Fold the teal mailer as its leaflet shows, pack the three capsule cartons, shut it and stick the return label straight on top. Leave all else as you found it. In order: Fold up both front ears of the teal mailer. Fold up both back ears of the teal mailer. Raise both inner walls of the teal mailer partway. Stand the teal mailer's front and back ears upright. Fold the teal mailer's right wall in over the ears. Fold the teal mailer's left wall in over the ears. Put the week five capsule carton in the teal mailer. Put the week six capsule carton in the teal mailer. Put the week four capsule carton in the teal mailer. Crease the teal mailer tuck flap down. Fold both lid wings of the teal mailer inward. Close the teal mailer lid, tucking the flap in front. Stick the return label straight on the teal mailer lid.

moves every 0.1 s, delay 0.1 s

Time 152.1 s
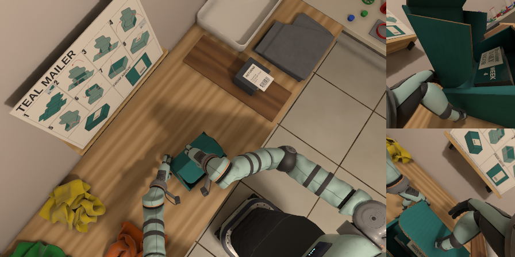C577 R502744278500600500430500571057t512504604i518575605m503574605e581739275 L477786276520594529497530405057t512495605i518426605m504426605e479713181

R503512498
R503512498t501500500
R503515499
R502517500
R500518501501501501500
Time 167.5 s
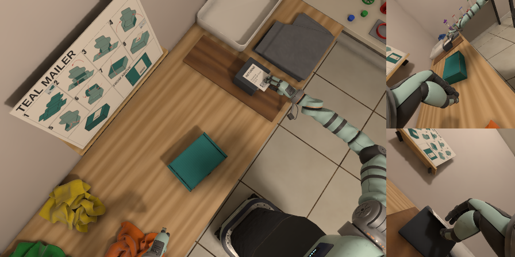C577 R583778361440562551452421539017t513525605i518554606m504555605e671759278 L475752215504600504467505406000t512466605i519459605m503459605e482681125

R500490500t500505500i500493500m500495500 L503502544507504495500e486513538
R499483500t500505500i500493499m500495500 L503502544507503495500
R496476502t500505500i500493499m500495500 L503502544507503495500
R493472505t500505500m500495500 L503503545507503496500
R490468507t500505500m500495500 L502504545507503496500
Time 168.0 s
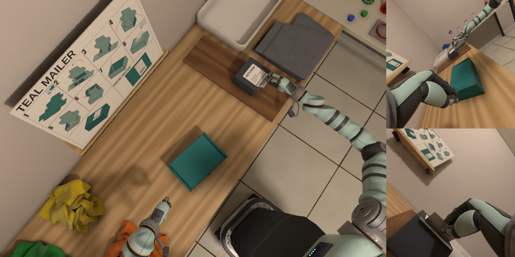C577 R582770362440562550452421539002t513531605i518544605m504548605e672756280 L477754240515598514462519410000t512466605i519459605m503459605e475688146

R487463508t500506499i500499500m500495500 L502503544506503495500
R481461503i500497499m500500499 L502503544506503495500
R476463493501501501500t501510496i499494497m500499498 L502503541507503496500
R473476477t501515494i499489496m500497498 L502501525505502497500i499501500
R471490463501501502500t502516493i499489495m500495498
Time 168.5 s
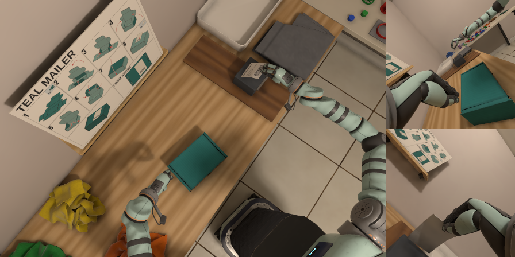C577 R571752363440561551453421540000t513535605i518543605m504546605e668747287 L479757264525594522458531415000t512466605i519459605m503459605e475700168

R471496456502502502500i499488495e480538486 Lt501496499
R471498455502502502500 Lt501495499i500502499
R471499456502501502500
R471500457502501502500i497490496
R471500457502502502500
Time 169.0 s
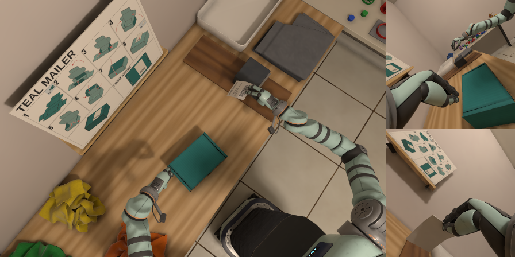C577 R553751338440557555457418538000t513535604i519542605m504545605e653769277 L479757265525594523458532415000t512465605i519458605m503459605e475701169

R471499457502502502500 Li499503499
R471499457502501502500e466522478 L501498499
R471499457501501502500e466519477
R471500457501501502500e464518473
R471500457502501501500e465515470
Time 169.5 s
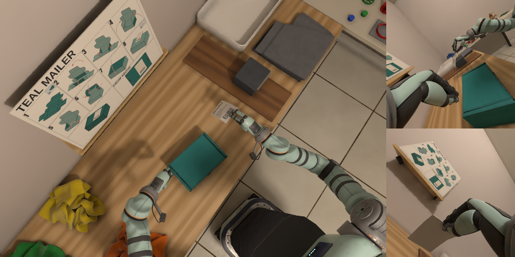C577 R537751317440554559461416538000t512535604i518542605m504545605e638781267 L479757265525594523458532415000t512465605i518457606m503459605e475701169

R471499457502502501500e465512468
R471499457501502502500e469507474
R471500457501501502500e475500487
R472500457501501501500e478495497
R472500458501502502500e476493502 Li500503499
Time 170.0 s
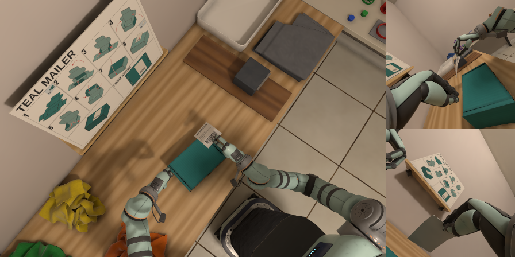C577 R520752293441551563465414536000t512535604i518542605m504545605e620786252 L479757265525594523458532415000t512465605i518457606m503459605e475701169

R474500461502501502500e476492503
R485499476501500501500e484494503
R497498492
Lt500497499
R502498501
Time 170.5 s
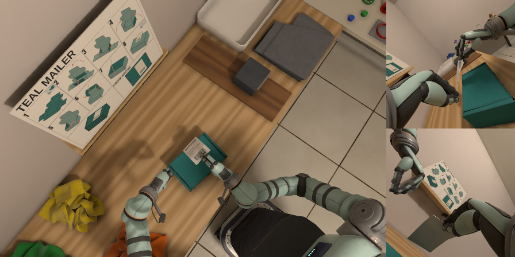C577 R510752280441548565467412535000t512535604i518542605m504545605e611783253 L478757265526594523458532415000t512465605i519458606m503459605e475701169

hold
Rt503516494i498489495
hold
R502499501
hold
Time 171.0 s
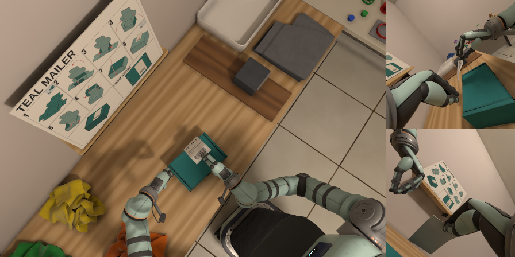C577 R510752280441548564467412536000t511535605i514542605m504544605e611783253 L479757265525594523458532415000t512465605i519458605m503459605e475701169

hold
hold
hold
Lt501496499i499503499
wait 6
Lt501497499i500502499
hold
hold
Ri502488494 Lt501496498i499503499
hold
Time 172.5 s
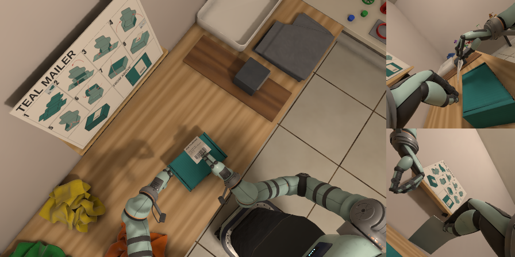C577 R511752281441548564467412536000t511535605i514542605m504544605e611783253 L479757265525594523458532415000t512465605i518457605m503459605e475701169

R503503498497501503500e501500500 Lt501496499i499504499
R505511496493503508500i499490495e503501499 Lt501496499i500503499
R506516495492503510500e506501501
R506518495496502506500e508502502 Lt501497499
R506518494501501504500e510503500 L508502508
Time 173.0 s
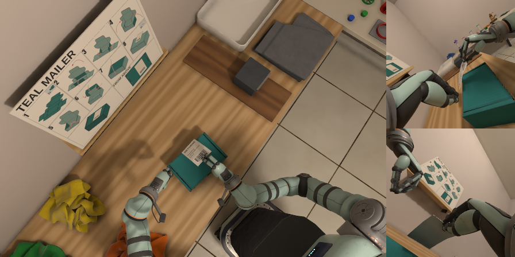C577 R512757279438548562477413543000t513535605i519541605m504545605e613784253 L479757265525594523458532415000t512465604i518459605m503459605e475701169

R508517492503500504500 L520509523i500501500
R510517491504499504500 L528514533
R510518492505500504500 L531515536500500501500
R508518493504500504500 L531515534
R507519494504500504500 L528516530
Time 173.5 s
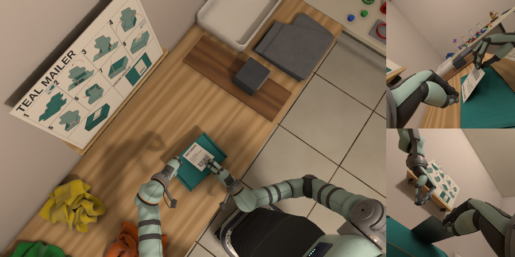C577 R516768275435538566485409538000t513535605i520541605m504545605e621787250 L491764280525594522458532415000t512465604i518458605m503459605e481707185

R505514495504500503500 L524518525
L519520519
R501500499 L513518512
L506514505
L502511500t501496499
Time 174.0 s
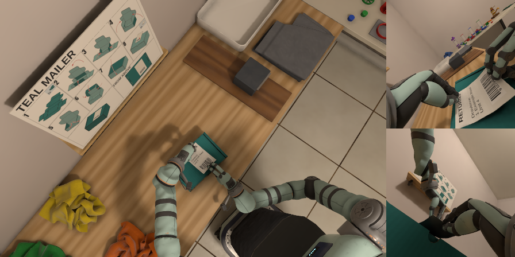C577 R517773273434533567488407534000t513535605i520541605m504545605e623788250 L501773290525594523458532415000t512465604i518458605m503459605e487714194

L501507498
L502506498t501494498i499504498m500502499
L502508499t501490496i499508497m500504498
L502509500t502486494i498512495m501505498
Lm501505498
